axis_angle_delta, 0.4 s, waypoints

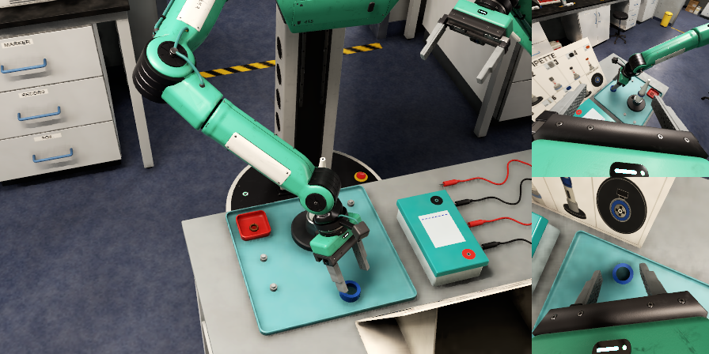R 710 -116 70, 38 28 -88, 60 -80 0, 63. L 512 107 422, 54 -68 -49, -79 -61 -3, 110. Camera 1448 -444 1191, -67 14 -73, 20 98 0

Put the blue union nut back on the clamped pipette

right position: 0.0 -0.2 -4.9; rotation: -0.05 0.17 0.98 0.5; gripper: 5.8
left position: 0.0 0.0 0.0
